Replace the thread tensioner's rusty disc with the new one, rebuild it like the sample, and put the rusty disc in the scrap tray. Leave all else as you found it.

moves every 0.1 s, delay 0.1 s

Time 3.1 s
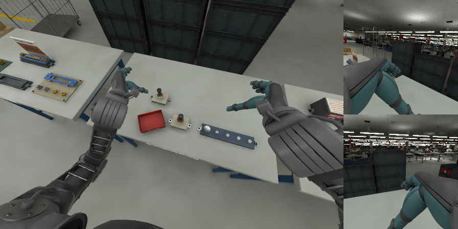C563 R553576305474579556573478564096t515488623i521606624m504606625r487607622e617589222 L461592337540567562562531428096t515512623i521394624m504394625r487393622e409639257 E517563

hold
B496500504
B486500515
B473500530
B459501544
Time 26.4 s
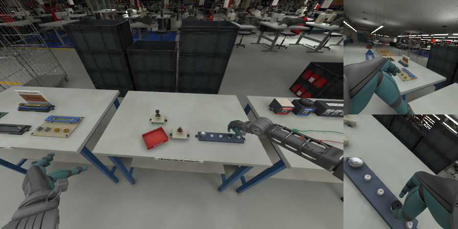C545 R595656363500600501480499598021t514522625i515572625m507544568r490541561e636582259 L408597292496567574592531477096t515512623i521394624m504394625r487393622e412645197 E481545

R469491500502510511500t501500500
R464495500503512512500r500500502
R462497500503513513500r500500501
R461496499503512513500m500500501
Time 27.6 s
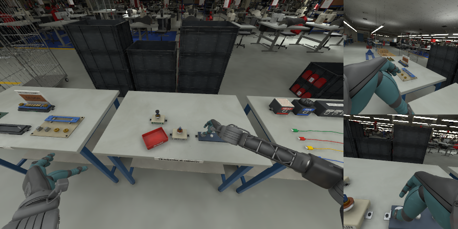C545 R547648364455586525535490593022t515521625i515572625m507544574r490540566e628595267 L408598292496567574592531477096t515512623i521394624m504394625r487393622e412645196 E481545

R461497499503513513500
R461498499503513513500e475526512
R462498499503512513500
R463499501503512513500
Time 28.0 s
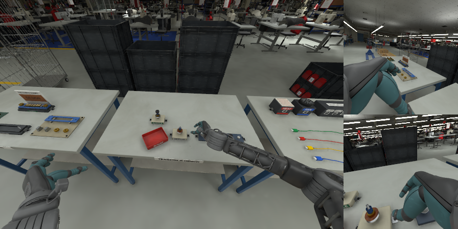C545 R530646364446574539553494584022t515521625i515572625m507544574r490540566e618606272 L408598292496567574592531477096t515512623i521394624m504394625r487393622e412645197 E481545

R467506505502509509500
R471511508502505505500
R479513510501502502500
R486513510500501501500
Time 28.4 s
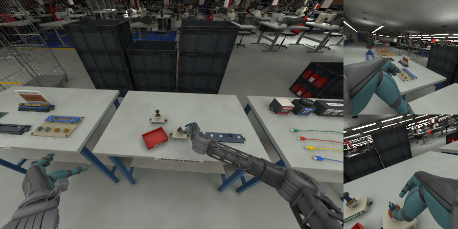C545 R515647366442565549564500577022t515521625i515572625m507544574r490540566e605617276 L408597292496567574592531477096t515512623i521394624m504394625r487393622e412645197 E481545

R493508506
R497503502
hold
hold
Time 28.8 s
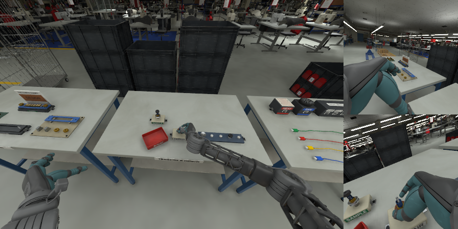C545 R511651369442564549565500576022t515521625i515572625m507544574r490540566e600620277 L408597292496567574592531477096t515512623i521394624m504394625r487393622e412645197 E481545

Rt500506500i500495500
R500499499t500513500i501489500
Rt500512500i501489500
Rt500502500i500498500
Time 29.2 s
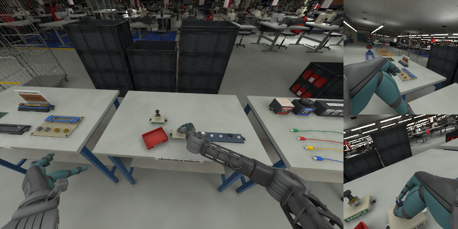C545 R511650369442564549565500576009t515530625i516564625m507544574r490540566e600619277 L408597292496567574592531477096t515512623i521394624m504394625r487393622e412645197 E481545

Rt500504499i500496499m500500498r500500498
Rt500504499i500495499m500500497r500500497
Rm500500497r500500497
Rm500500497r500500497
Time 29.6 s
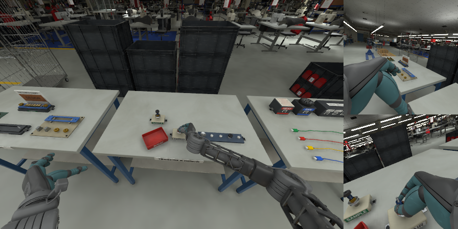C545 R511650369442564549565500576004t515533624i516560625m507544572r490540564e600619277 L408597292496567574592531477096t515512623i521394624m504394625r487393622e412645197 E481545

Rt500504499m500500497r500501498
Rt500505499
R500499500
R500495500
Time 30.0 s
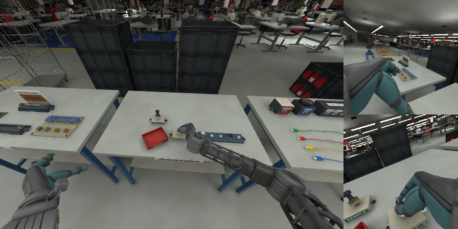C545 R511650369442564549565500576004t515534624i516560625m507544569r490541561e600619277 L408597292496567574592531477096t515512623i521394624m504394625r487393622e412645197 E481545

R500490500e503494503
R500485501
R500482501
R500480500
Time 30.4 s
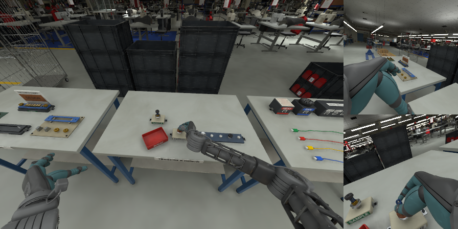C545 R511645369442564549565500576004t515534624i515561625m507544569r490541561e601618278 L408597292496567574592531477096t515512623i521394624m504394625r487393622e412645197 E481545

R501479499
R506480499501501500500
R514485499501502500500
R528496498500504500500e521490493
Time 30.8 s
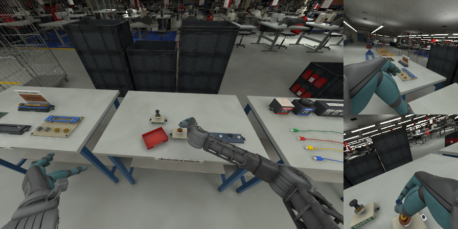C545 R513637369442564550565500576004t515534624i515561625m507544569r490541561e602615279 L408597292496567574592531477096t515512623i521394624m504394625r487393622e412645197 E481545

R541506496500506500500e528488487
R550511495500507500500
R552513495500507500500
R553513496500508500500
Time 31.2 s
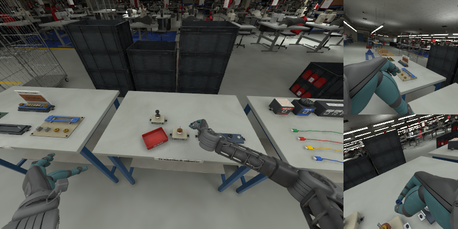C545 R532640367447564555572500569004t515534624i515561625m507544569r490541561e613611273 L408598292496567574592531477096t515512623i521394624m504394625r487393622e412645196 E481545

R553512496500508500500
R553512496500508500500e527479482
R553513495500508500500e525475484
R553513496500508500500
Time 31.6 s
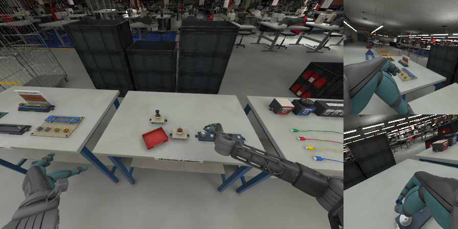C545 R555645365454564561580500560004t515534624i515561625m507544569r490541561e625604265 L408598292496567574592531477096t515512623i521394624m504394625r487393622e412645196 E481545

R552513496500508500500
R547514496500507500500
R539515497500506499500
R524519498500504499500
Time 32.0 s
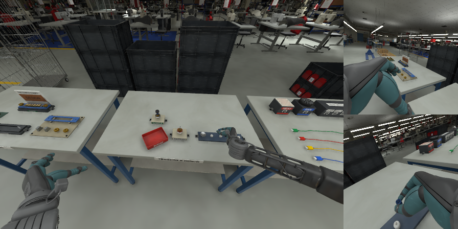C545 R577651363460564566586500551004t515534624i515561625m507544569r490541561e634594258 L408597292496567574592530477096t515512623i521394624m504394625r487393622e412645197 E481545

R510520499
R501514500
R500505500
hold
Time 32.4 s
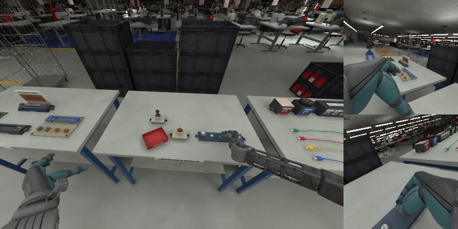C545 R581658363462564567587500549004t515534624i515561625m507544569r490541561e634594257 L408597292496567574592531477096t515512623i521394624m504394625r487393622e412645197 E481545

hold
R500502500
R500504500
R500505499
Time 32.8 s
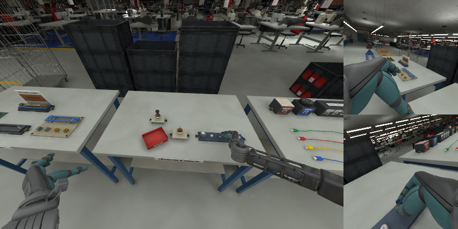C545 R581658363463564567587499549004t515534624i515561625m507544569r490541561e634595257 L408597292496567574592531477096t515512623i521394624m504394625r487393622e412645197 E481545

R500505499
R500505500
R499506500
R500505500t502504499i501496499r500500499
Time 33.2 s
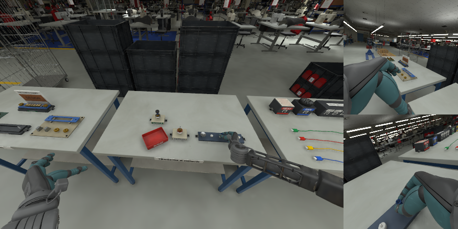C545 R581660363462564567587500549004t515534624i515561625m507544569r490541561e634596257 L408597292496567574592531477096t515512623i521394624m504394625r487393622e412645197 E481545

R500503500
hold
R500501500
hold
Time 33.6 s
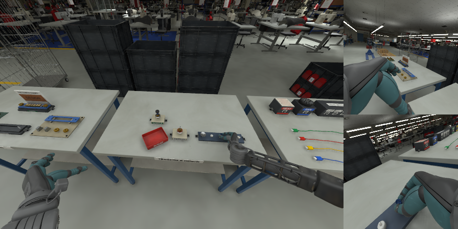C545 R581662363462564567587499549004t516534624i516561625m507544569r490541560e633597257 L408597292496567574592531477096t515512623i521394624m504394625r487393622e412645197 E481545

hold
Rt500503499i500497499
R501499500t500501500i500499500
R501498499t500499500i500501500
R501498498t500497500i500503500
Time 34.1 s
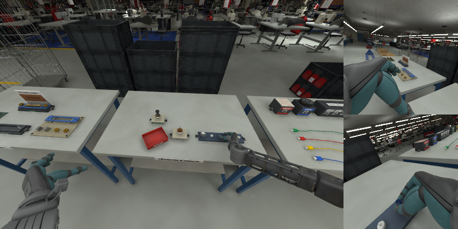C545 R581662363462564567587500549004t516533625i516561626m507544569r490541560e633597257 L408597292496567574592531477096t515512623i521394624m504394625r487393622e412645197 E481545

R503496495t500495500i500505500
R505492492t500494500i500505500m500500502r500499503
R507488488t499496500i499503500m500499503r500499504
R507487487m500499504r500499504
